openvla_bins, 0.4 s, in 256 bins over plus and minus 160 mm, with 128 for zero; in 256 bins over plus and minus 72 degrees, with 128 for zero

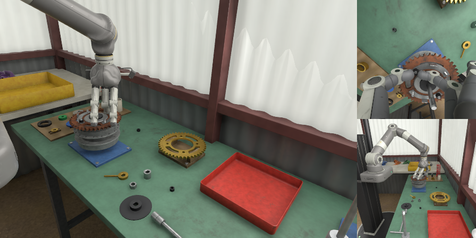R -258 -32 869, -5 90 43, 13 44 -89, 7, tips 0 -17 157, 30 121 160, 0 13 159, -30 122 160. Base. Camera 1243, 5 -90 -44

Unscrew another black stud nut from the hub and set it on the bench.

129 128 129 132 52 91 0 128 130 128 128 124 131 128 126 127 128 123 131 128 128 128
